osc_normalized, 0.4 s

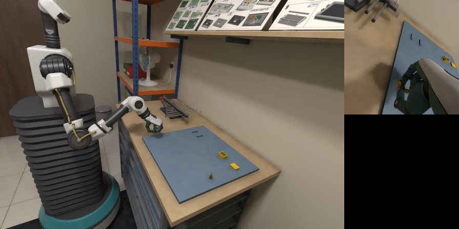R 464 -324 37, 1 0 -100, 98 -20 1, 2, tips 18 34 106, 19 57 109, 6 45 63, -10 42 56, -22 42 51. Base. Camera 154 -1070 542, 44 79 -42, 89 -45 9

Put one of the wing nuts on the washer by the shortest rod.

[0.442, 0.233, 0.242, -0.012, -0.025, -0.149, 1.00, 0.000, 0.000, 0.000, 0.000, 0.000, 0.000, 0.000, 0.000, 0.000, 0.000, 0.000, 0.000, 0.000, 0.000, 0.000, 0.000, 0.000, 0.000]
